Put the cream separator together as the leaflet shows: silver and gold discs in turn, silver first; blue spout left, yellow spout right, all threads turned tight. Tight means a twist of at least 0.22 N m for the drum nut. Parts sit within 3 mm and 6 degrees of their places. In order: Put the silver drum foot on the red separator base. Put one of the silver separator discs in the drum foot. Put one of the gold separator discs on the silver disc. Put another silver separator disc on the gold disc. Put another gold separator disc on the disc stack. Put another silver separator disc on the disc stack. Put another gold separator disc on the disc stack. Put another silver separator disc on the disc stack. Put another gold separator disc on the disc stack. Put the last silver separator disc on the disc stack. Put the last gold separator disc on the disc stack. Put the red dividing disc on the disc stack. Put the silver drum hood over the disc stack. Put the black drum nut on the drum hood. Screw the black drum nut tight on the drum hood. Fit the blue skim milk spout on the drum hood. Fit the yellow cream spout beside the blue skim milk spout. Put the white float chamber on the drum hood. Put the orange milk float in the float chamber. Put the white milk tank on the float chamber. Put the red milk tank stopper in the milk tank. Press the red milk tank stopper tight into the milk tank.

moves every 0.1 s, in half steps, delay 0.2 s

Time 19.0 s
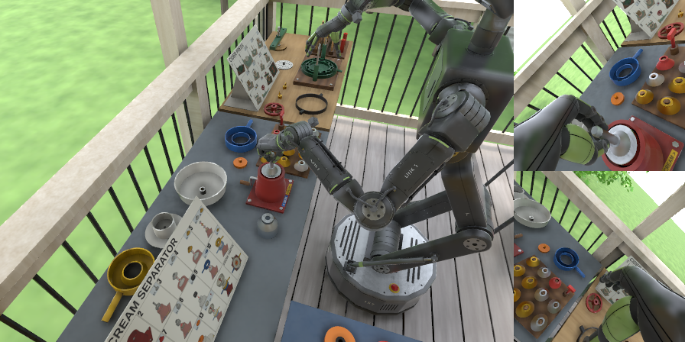C546 R563645545500600500401500515096t515488623i521606624m504606625r487607622l472604602e649607586 L510693450498600506568506427006t515464624i523440626m506447625r490457556l478458551e570661369

L500498500500540500500
L502498501502540501500
L500498500502538501500
L500498500500538500500
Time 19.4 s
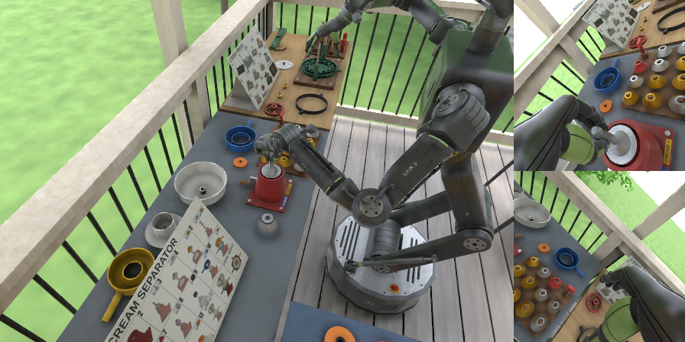C546 R563645545500600500401500515096t515488623i521606624m504606625r487607622l472604602e649607586 L510693450499600506545505411006t515464624i523440626m506447625r490457556l478458551e568659370

L500496500500538500500
L501498503500538500500
L502498501500538500500m500499501
L502500501499540502500
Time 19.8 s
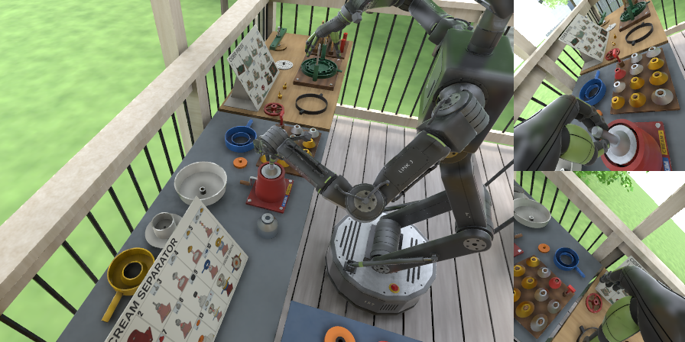C546 R563645545500600500401500515096t515488623i521606624m504606625r487607622l472604602e649607586 L510694450502600506517506402006t515464624i523440626m506447625r490457556l478458551e565659374

L500500500501540503500
L502498501500538500500
L502496501500526500500
L502496501500512500500t499487496
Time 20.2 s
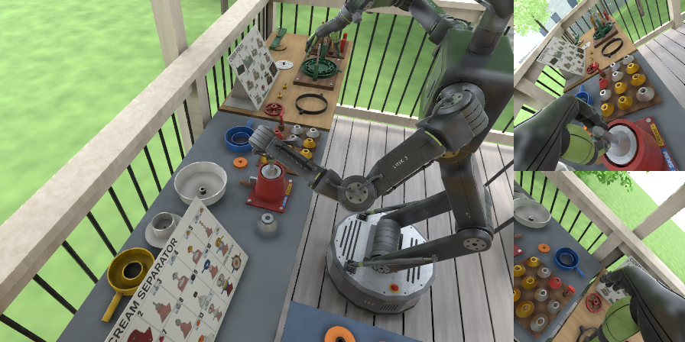C546 R563645545500600500401500515096t515488623i521606624m504606625r487607622l472604602e649607586 L509695450503600506488506401006t516464624i523439626m506446625r490457556l478458551e561658380

L503496499
hold
hold
L503498499500490500500
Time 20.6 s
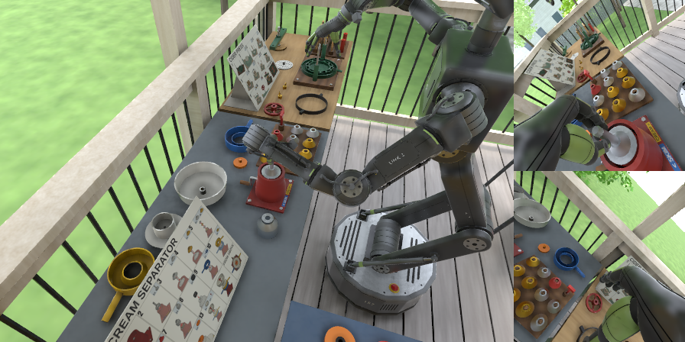C546 R563645545500600500401500515096t515488623i521606624m504606625r487607622l472604602e649607586 L510695451504600505476506403007t517464624i523439626m506446625r490457556l478458551e559657384

L503500499500478500500
L503500499500480500500
L501500498m500501499
L503500499
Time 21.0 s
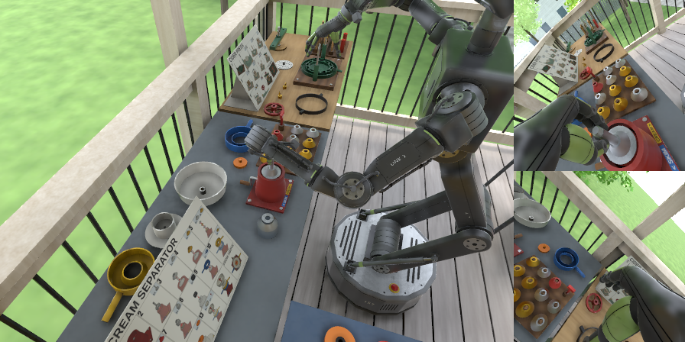C546 R563645545500600500401500515096t515488623i521606624m504606625r487607622l472604602e649607586 L510695451503600505484506402006t514464624i523440626m506446626r490457556l478458551e560658382

L502502501
hold
L503496499
hold
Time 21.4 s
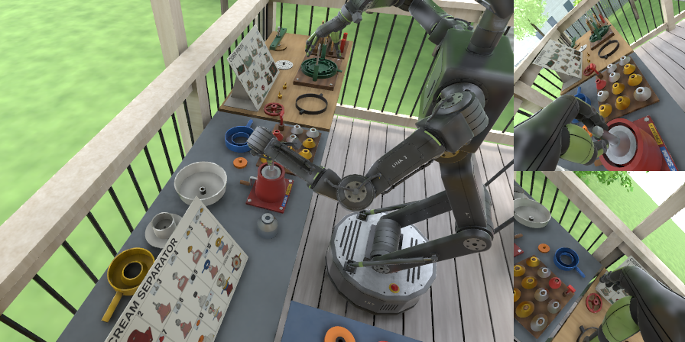C546 R563645545500600500401500515096t515488623i521606624m504606625r487607622l472604602e649607586 L510696451503600506488506401006t513463624i523440626m506446625r490457556l478458551e561658381

hold
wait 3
L503498499t503490497i499510496
L503498499500498500500t501496499i500504499
Lt500501500i500499500m500499500
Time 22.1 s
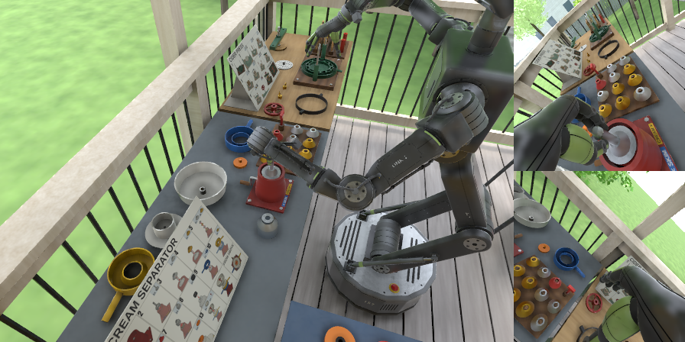C546 R563645545500600500401500515096t515488623i521606624m504606625r487607622l472604602e649607586 L510696450503600506487506401006t513463624i523440626m506446625r490457556l478458551e561658381

Lt500503500i499497500m500497500
Lt500505500i499495500m500495500
Lt501511500i499490500m500485500r500501502l500501501
Lt501509500i500491500m500484500r500502506l501502505
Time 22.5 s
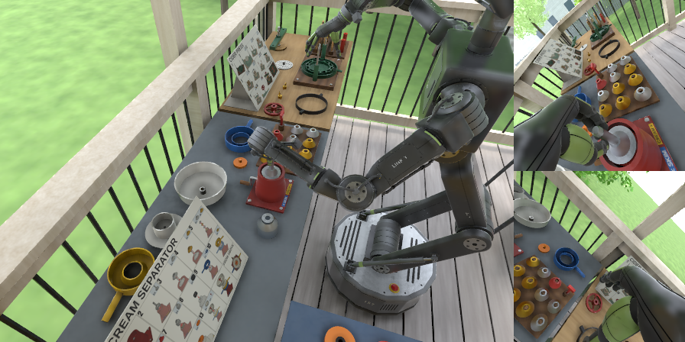C546 R563645545500600500401500515096t515488623i521606624m504606625r487607622l472604602e649607586 L510696450503600506488506401009t513465624i524438626m506445625r490457556l478458551e561658381

Lt501506500i501496500r500502504l500502504
Li501502499m500498500r500503504l501502506
Lm500503500r500501505
L502494501l501500504
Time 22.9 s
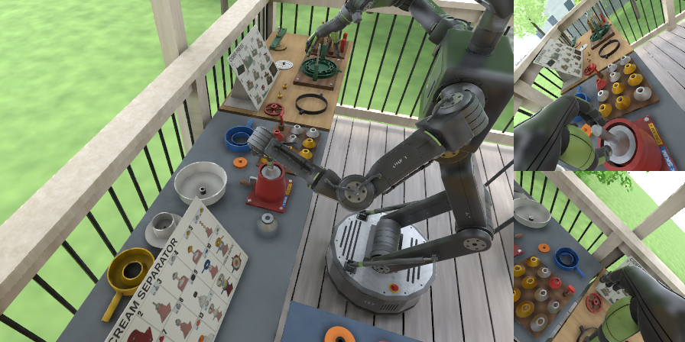C546 R563645545500600500401500515096t515488623i521606624m504606625r487607622l472604602e649607586 L510696450503600506488506401031t514475624i523428626m506429625r490459560l478460554e561658381

L502462501i500501500l500500502
L504428502t501506500i500494500m500495500r500500502
L517428512499496502500t501517500i500482500m500482500r500500501l500500501
L535448529499492502500t500517500
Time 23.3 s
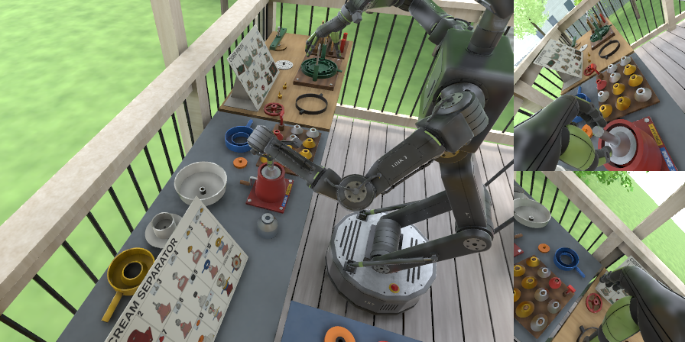C546 R563645545500600500401500515096t515488623i521606624m504606625r487607622l472604602e649607586 L510693451503600506488506401029t514475624i524431625m506431625r490460565l479461559e561658380

L556480551500484500500i500488500
L572510569498476499500t500505500m500496500
L580544575497470501500
L578570575497464501500
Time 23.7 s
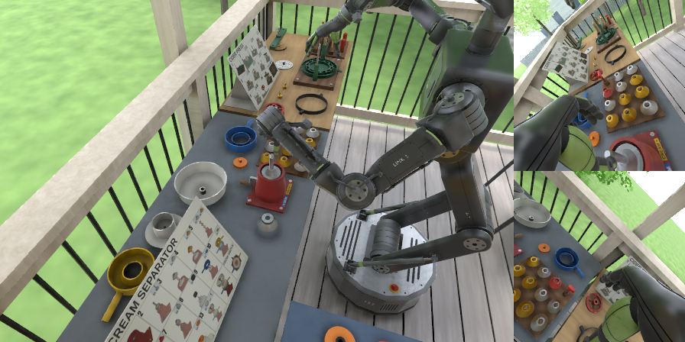C546 R563645545500600500401500515096t515488623i521606624m504606625r487607622l472604602e649607586 L516682457502600505495505400062t515491624i524414625m506414625r490460566l479461560e561656379

L570590564497462501500
L562600558497462501500
L552608550497466501500
L545610542497470501500
